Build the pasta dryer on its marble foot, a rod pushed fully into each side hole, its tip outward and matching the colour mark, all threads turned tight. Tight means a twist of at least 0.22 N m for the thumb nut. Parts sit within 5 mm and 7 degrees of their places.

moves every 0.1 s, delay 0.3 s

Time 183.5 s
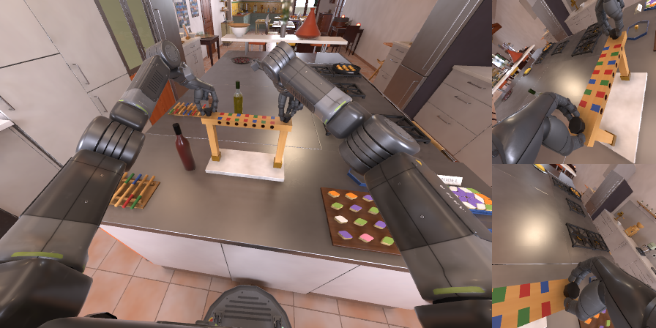C545 R537578392501600500573499568031t515524624i524569625m506571625r490540558l478540553e563551311 L460579403500600499427500432031t516476624i524430625m506430625r490460558l478459552e429555316 E504545

R502498498499445500500t500498500i500502500l501499504 L502499498500446500500r500500504
R501498498499442501500r500501504l500499503 L502498498501442500500m501500500r500501503l500500502
R501500499500443501500r500500504e522506493 L502499499501443500500i499500500r500501503
R501499499500445501500t501503500i500498500m500497500r500500505l500500504 L501498500501445500500t500496500i499504500m500503500r500500503l501501504
R501498499500448501500t501505500i500492500m500495500 L500498499500448500500t500495500i500505500m500505500
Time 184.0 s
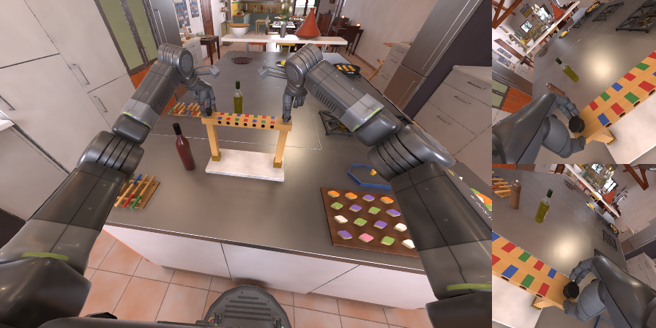C545 R537578392502600499511501599039t514520624i524573625m507574625r490540560l479539555e578555309 L460579403500600499488499401040t515481624i524425625m506426625r490460562l478460556e425563315 E504545

R499498499500450501500i500496500m500495500 L500498498499450500500t500495500i500505500
R499499499501462501500t500504500i500496500m500495500r500500501 L499498498499461501500t500496500i500505500m500505500
Rt500499500i500501500m500499500 Lt500496500i500505500m500505500
R499499498501505500500t501511498i499495499m500495498r500500499l501500499 L499499497500506501500t500499500i500501500m500501500
R499499498500528499500t502524493i498489497m499490496r500500497l501500497 L499499497500528500500t501487497i499505498m500504498r500500499l500500499
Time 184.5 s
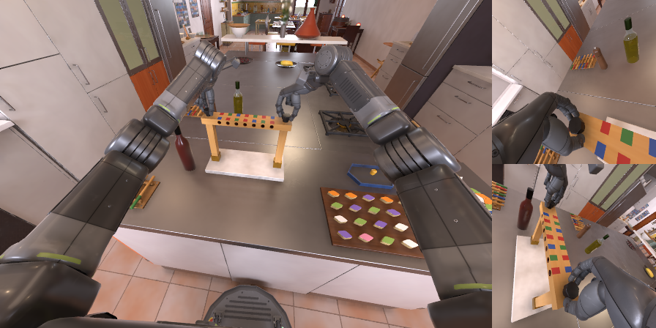C545 R537578392501600499429501570030t515524624i524568625m506569625r490540566l478539559e581555308 L460579403501600500571499430031t515476624i524430625m506430625r490460566l479461560e441557318 E504545

R498499498500543500500t503532489i498485496m499485494 L498500497500542500500t502475492i498511497m499509496r500500497l500500497
R498499498501550500500m499485494r500500497l501500497 L498499498500550499500t502472490i498514496m499512495l501500497
R499499498501553500500i498484495m500484493r500500497l501500497 L499499498500553499500t502475491r500500497
R500499499500555500500t503528490i498485496m500485494r500500497 L499499499500555499500t501475492i498516496m500512496r500500497l501499497e471506494
R499499500500556501500t503526491i498486496m499486495r500500497l500500498 L500499499500556500500t501476492
